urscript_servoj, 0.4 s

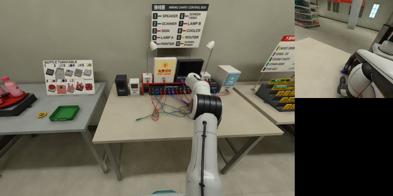R joints 17 49 59 -77 125 123, 608 -338 15, 4 -40 -92, -99 -12 1, 12, tips 24 42 155, 25 91 157, 9 61 106, -14 57 94, -30 56 85. Torso joints 341. Base. Head -3 37. Camera 29 151 622, 80 -4 -60, -5 -100 0
servoj([0.2922, 0.8525, 1.0293, -1.3465, 2.1872, 2.1415])
rq_move(232)
set_thumb([0.024, 0.042, 0.155])
set_index([0.025, 0.091, 0.157])
set_middle([0.009, 0.061, 0.106])
set_ring([-0.014, 0.057, 0.094])
set_little([-0.030, 0.056, 0.085])
set_torso([0.341])
set_base([0.000, 0.000, 0.0000])
set_head([-0.0513, 0.6441])

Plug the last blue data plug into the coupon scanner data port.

servoj([0.2961, 0.8280, 1.0682, -1.3321, 2.1634, 2.1612])
set_index([0.024, 0.091, 0.156])
set_ring([-0.014, 0.057, 0.093])
